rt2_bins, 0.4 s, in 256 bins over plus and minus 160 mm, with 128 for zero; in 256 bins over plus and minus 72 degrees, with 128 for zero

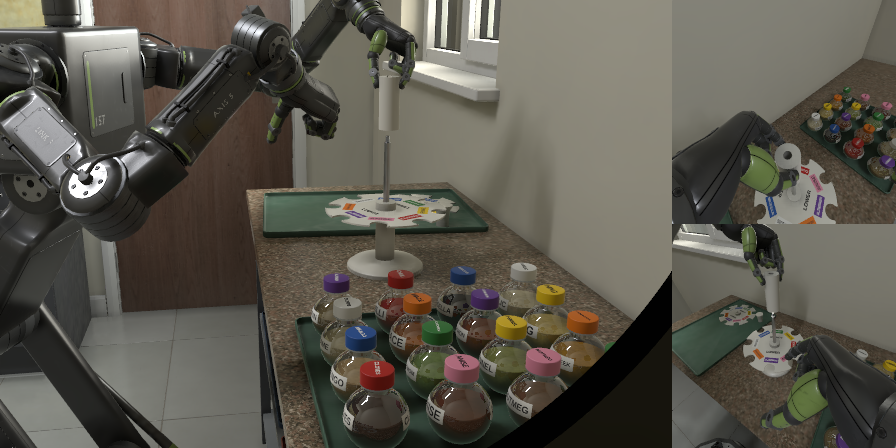R 470 -64 295, -32 47 -82, 83 56 0, 59, tips 15 -4 125, 15 97 125, 6 44 74, -10 40 66, -21 39 59. L 592 133 365, -4 -50 -87, -100 8 0, 18, tips 15 -22 124, 15 -67 126, 7 -45 63, -10 -43 56, -22 -42 51. Base. Camera 737 -1177 489, -18 94 -29, 98 19 0

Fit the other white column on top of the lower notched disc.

0 128 128 128 128 128 128 97 128 128 128 128 128 128 128 128 128 128 128 128 128 128 128 127 127 121 128 128 128 247 128 128 128 128 128 128 128 128 128 128 128 128 128 128 128 128 128 128
